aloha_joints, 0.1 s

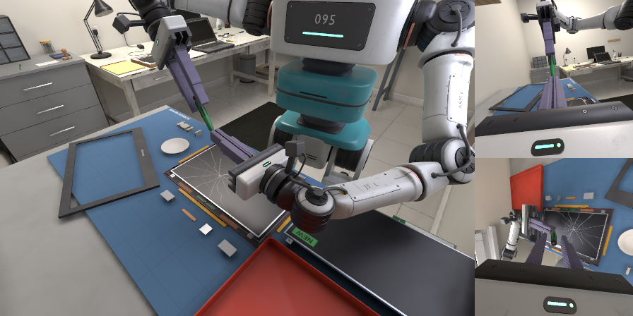R joints 120 68 -111 114 -55 59 -127, 438 -166 215, 16 62 -77, -20 -74 -64, 36. L joints 46 17 -53 70 -41 67 -90, 455 -104 155, -26 -96 9, -97 26 0, 1. Torso joints 355. Base. Camera 801 195 443, -65 -46 -61, -56 83 -2
[0.804, 0.296, -0.916, 1.216, -0.720, 1.177, -1.574, 0.01, 2.088, 1.188, -1.930, 1.997, -0.955, 1.023, -2.210, 0.28, 0.355, 0.000, 0.000, 0.000]

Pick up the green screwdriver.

[0.804, 0.296, -0.916, 1.217, -0.720, 1.177, -1.574, 0.00, 2.034, 1.142, -1.948, 2.020, -1.014, 0.921, -2.169, 0.28, 0.355, 0.000, 0.000, 0.000]
